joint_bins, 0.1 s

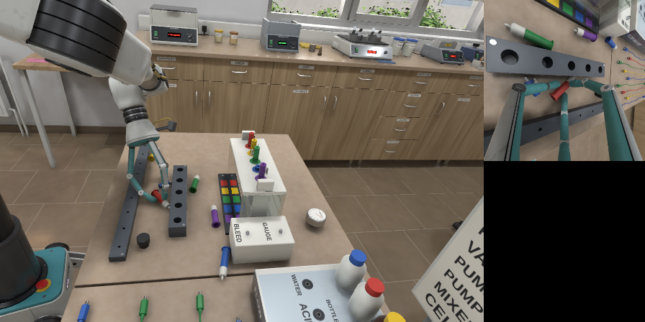R joints 73 21 -111 87 -125 96 23, 474 -192 18, 14 -59 -79, -63 -67 39, 22, tips 0 -17 199, 15 9 199, -15 9 200. Torso joints 471. Base. Camera 409 -776 526, 37 75 -55, 92 -38 10

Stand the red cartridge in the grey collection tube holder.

128 128 128 128 129 128 127 35 128 128 128 128 128 128 128 128 128 128 128 128 128
